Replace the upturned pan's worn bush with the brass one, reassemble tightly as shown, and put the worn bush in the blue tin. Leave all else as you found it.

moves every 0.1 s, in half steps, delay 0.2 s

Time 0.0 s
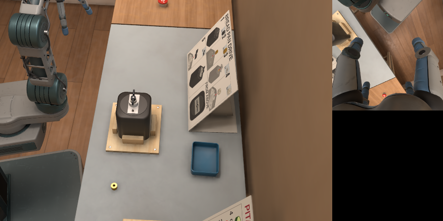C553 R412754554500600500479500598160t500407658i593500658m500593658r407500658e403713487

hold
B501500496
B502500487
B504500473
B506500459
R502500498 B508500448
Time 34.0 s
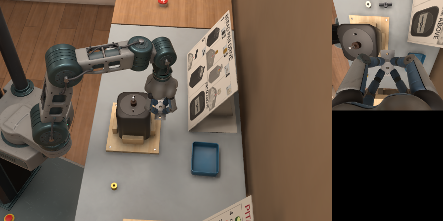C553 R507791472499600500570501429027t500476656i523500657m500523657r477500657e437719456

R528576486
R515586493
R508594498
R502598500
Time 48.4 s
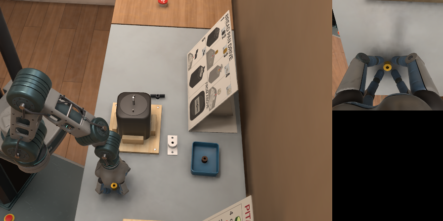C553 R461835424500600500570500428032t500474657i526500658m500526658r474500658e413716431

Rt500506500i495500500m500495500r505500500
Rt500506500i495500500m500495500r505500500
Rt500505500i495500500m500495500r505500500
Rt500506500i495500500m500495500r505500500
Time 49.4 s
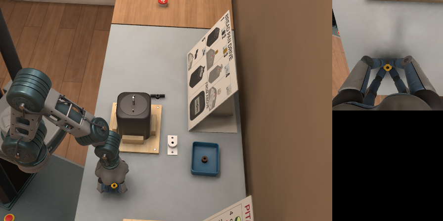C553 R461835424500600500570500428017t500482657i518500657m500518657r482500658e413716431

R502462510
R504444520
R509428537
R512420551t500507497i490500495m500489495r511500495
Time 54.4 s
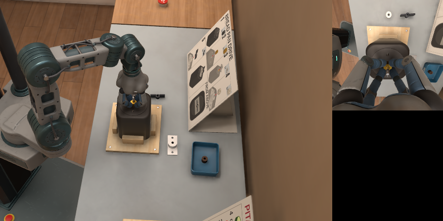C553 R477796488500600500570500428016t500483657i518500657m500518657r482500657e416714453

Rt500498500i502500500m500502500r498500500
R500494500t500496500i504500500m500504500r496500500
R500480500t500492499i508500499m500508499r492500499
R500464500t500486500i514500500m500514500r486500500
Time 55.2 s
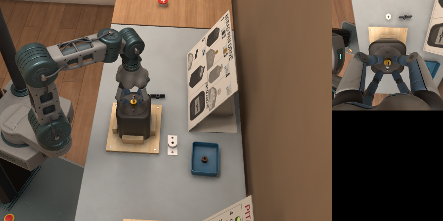C553 R477787488500600500570500428046t500467657i532500657m500532657r468500657e415713452

R552498474
R574512461
R591520454
R596524451
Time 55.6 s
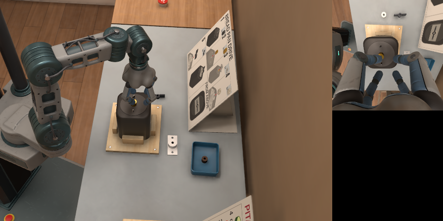C553 R490787481500600500570500428047t500467657i533500657m500533657r467500657e421714454

R594532451
R585544455
R565558467e558530497
R545570479
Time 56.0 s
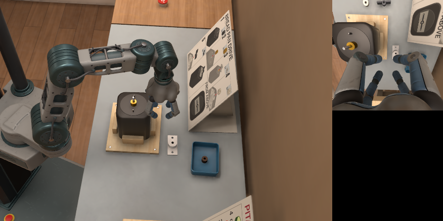C553 R507793472499600500570501428047t500467657i533500657m500533657r467500657e437719456

R524582489
R511586496
R504568499
R502542500
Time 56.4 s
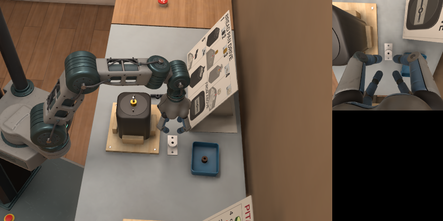C553 R513811469499600500570500428047t500467657i533500657m500533657r467500657e446724455

R500520500
hold
hold
hold
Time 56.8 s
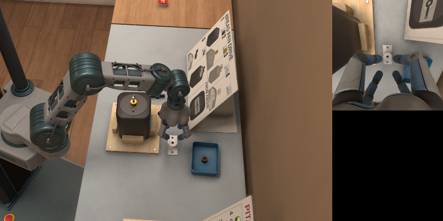C553 R514815469500600500570500428047t500467657i533500657m500533657r467500657e447725456

R500528500
R500556498
R500574498
R500572500
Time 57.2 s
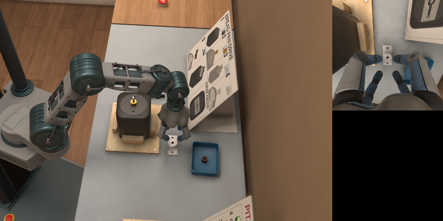C553 R513821469500600500570500428047t500467657i533500657m500533657r467500657e449727456

R498556500
R500536500
R500518498
hold
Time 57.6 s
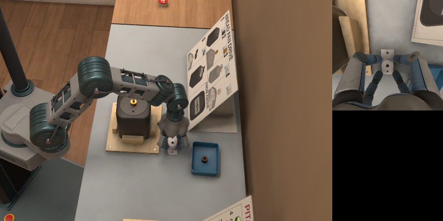C553 R513834469500600500570500428047t500467657i533500657m500533657r467500657e453730457

R500500500
hold
Rt500505500i495500500m500495500r505500500
hold
Rt500505500
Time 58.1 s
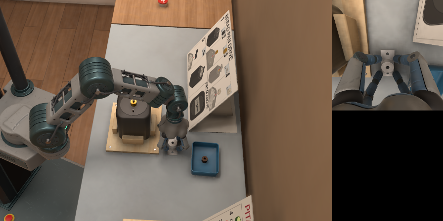C553 R513834469500600500570500428043t500469657i531500657m500531657r469500657e453731457

Rt500505500i495500500m500495500r505500500
Rt500505500i495500500m500495500r505500500
Rt500505500m500495500
Rt500505500i495500500m500495500r505500500
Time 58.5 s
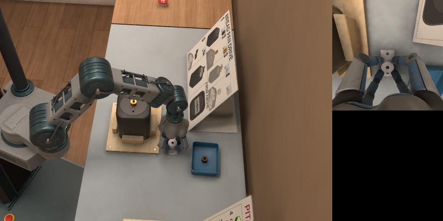C553 R513834469500600500570500428032t500474657i526500657m500526657r474500657e453731457

Rt500501499i499500499m500498499r501500499
Rt500504498i493500497m500493497r507500497
Rt500508496i488500494m500487494r513500494
R500498500t500510495i485500493m500484492r515500493
R500492500m500485493
R500480500t500509496
R500456500
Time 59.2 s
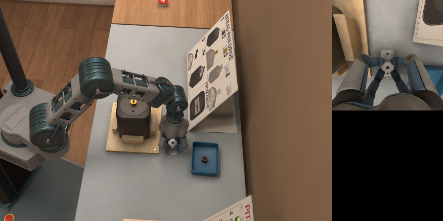C553 R513834469500600500570500428027t500477657i524500657m500524657r477500657e453730457

R500430500
R500408500
R498394500
R494390503
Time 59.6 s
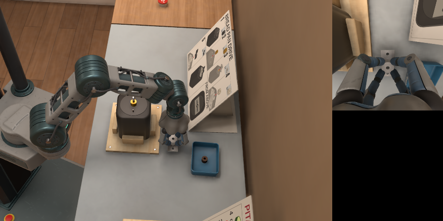C553 R514820469500600500570500428027t500477657i524500657m500524657r477500657e448726456

R491396504
R480408510e469484496
R465422519
R446434527
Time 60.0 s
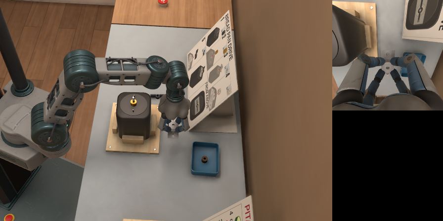C553 R512800469501600500570500428027t500477657i524500657m500524657r477500657e441721455

R432444538
R417458545
R408468548
R406478549
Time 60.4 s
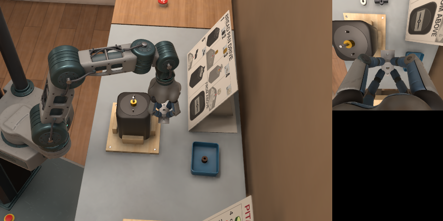C553 R498786477501600500570499428027t500477657i524500657m500524657r477500657e428716455

R411486546
R432498536
R454506523
R478510512
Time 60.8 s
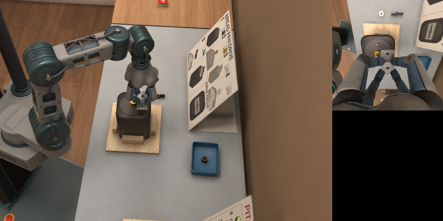C553 R480783486501600500570499428027t500477657i524500657m500524657r477500657e416714453

R493508505
hold
hold
hold
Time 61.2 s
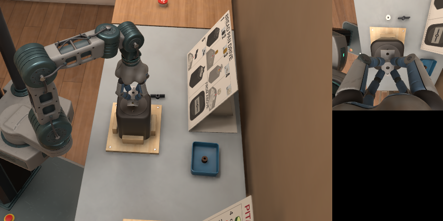C553 R477784488500600500570500428027t500477657i524500657m500524657r477500657e414713452

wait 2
R498502500
R498506500
R498510500
R500512500
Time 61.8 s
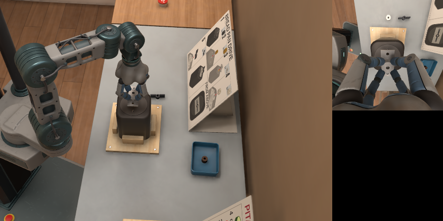C553 R477785488500600500570500428027t500477657i524500657m500524657r477500657e414713452

R500512500
R500510498
R500510498
R500512500
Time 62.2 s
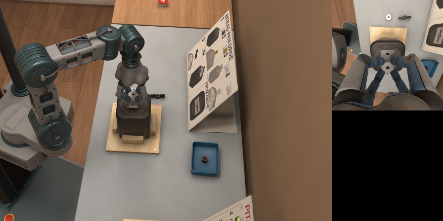C553 R477787488500600500570500428027t500477657i524500657m500524657r477500657e414714452

R500512500
R500510500
R500510500
R500510500
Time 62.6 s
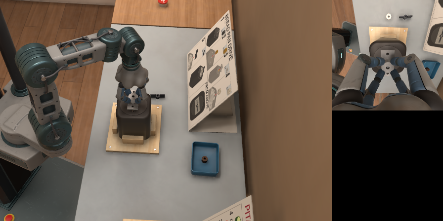C553 R477790488500600500570500428027t500477657i524500657m500524657r477500657e415714452

R500510500
R500510500
R500512500
R500512500
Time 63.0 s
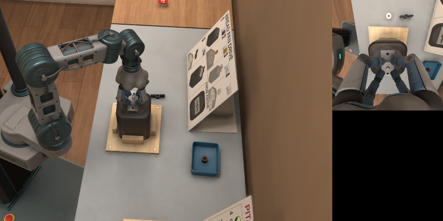C553 R477792488500600500570500428027t500477657i524500657m500524657r477500657e415714453

R500512500
R500510500
R500510500
hold
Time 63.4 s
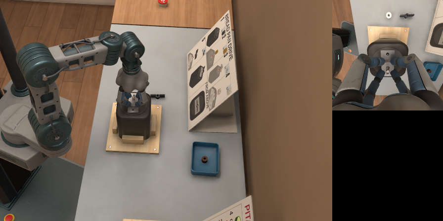C553 R477795488500600500570500428027t500477657i524500657m500524657r477500657e416714453

hold
hold
Rt500505499i491500497m500491496r509500497
Rt500501500i499500500m500498500r501500500
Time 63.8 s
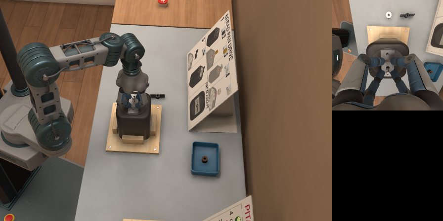C553 R477796488500600500570500428028t500476657i524500657m500524657r477500657e416714453

R500498500t500498500i502500500m500502500r498500500
R500496500t500496500i504500500m500504500r496500500
R500482500t500496499m500504499
R500466500
R500458500t500498500i502500500m500503500r498500500
R500460502i502500500r498500500
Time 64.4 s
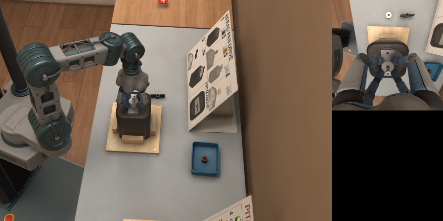C553 R477793488500600500570500428036t500473657i527500657m500527657r473500657e415714453

R501472516t500499501r498500500
R501486535
R502502561t500499500r499500500
R503514579
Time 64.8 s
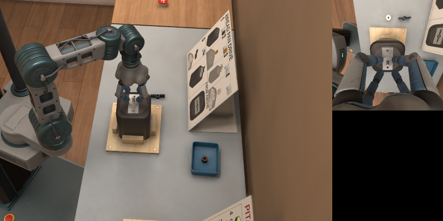C553 R477786490500600500570500428039t500471657i529500657m500529657r471500657e415714454

R503524591
R504532593
R503544589
R503556581
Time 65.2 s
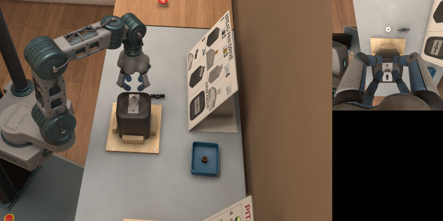C553 R478790510500600499569500428040t500470657i529500657m500530657r470500657e423714464

R502570565
R501580549e532516539
R501580535e528518531
R500572522
